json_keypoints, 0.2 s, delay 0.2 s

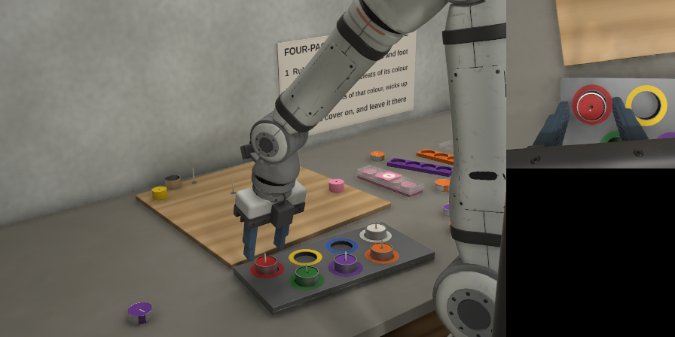R 433 97 61, 27 0 -96, 0 -100 0, 51. Base. Camera -315 558 529, 81 -48 -35, -53 -84 -6
{"arm": {"points": [400.5, 97.0, 176.8, 433.4, 133.0, 61.4, 433.4, 61.5, 61.3]}, "base": [0.0, 0.0, 0.000]}

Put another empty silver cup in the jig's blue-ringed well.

{"arm": {"points": [407.7, 91.0, 198.5, 440.9, 126.6, 83.2, 440.3, 55.2, 83.1]}}
